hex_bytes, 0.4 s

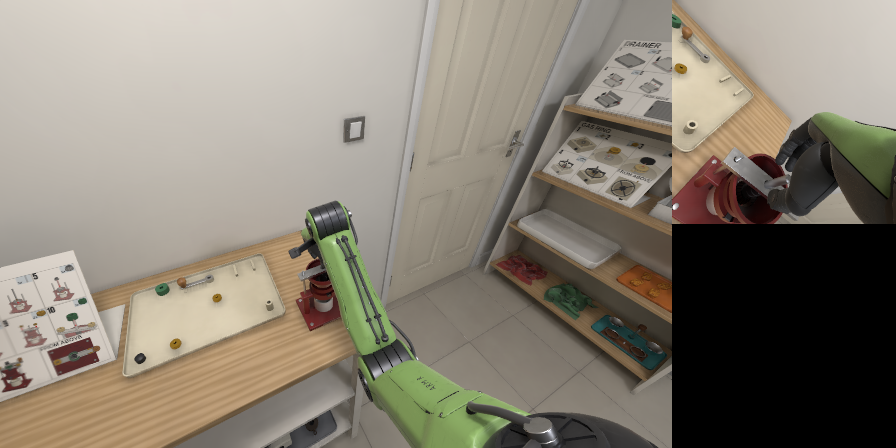R -41 512 523, 19 98 8, -47 2 88, 31, tips 15 24 124, 24 70 126, 7 69 125, -10 40 66. Base. Camera 1581, 0 61 80, 100 0 0

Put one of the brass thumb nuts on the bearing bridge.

7F980178E7F88007E6AEF800800800800800800800800800800800800800800800
